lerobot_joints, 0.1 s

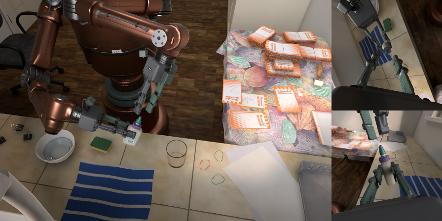R joints 60 17 -37 72 -83 56 -79, 613 223 163, -3 93 -37, 93 16 34, 29. L joints 132 -11 117 111 -82 -99 -21, 571 275 257, 37 -33 -87, -64 58 -50, 44. Torso joints 274. Camera 1136 456 925, -64 -12 -76, -17 99 -1
{"right_j1.pos": 60.1, "right_j2.pos": 16.7, "right_j3.pos": -37.4, "right_j4.pos": 72.0, "right_j5.pos": -82.9, "right_j6.pos": 56.3, "right_j7.pos": -78.6, "right_grip.pos": 21, "left_j1.pos": 132.1, "left_j2.pos": -10.8, "left_j3.pos": 117.4, "left_j4.pos": 110.8, "left_j5.pos": -81.6, "left_j6.pos": -98.6, "left_j7.pos": -20.7, "left_grip.pos": 32, "t1.pos": 273.6}

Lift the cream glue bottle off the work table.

{"right_j1.pos": 60.1, "right_j2.pos": 16.7, "right_j3.pos": -37.3, "right_j4.pos": 72.1, "right_j5.pos": -82.9, "right_j6.pos": 56.3, "right_j7.pos": -78.6, "right_grip.pos": 17, "left_j1.pos": 133.2, "left_j2.pos": -10.4, "left_j3.pos": 118.6, "left_j4.pos": 110.9, "left_j5.pos": -82.2, "left_j6.pos": -97.4, "left_j7.pos": -54.4, "left_grip.pos": 32, "t1.pos": 273.4}
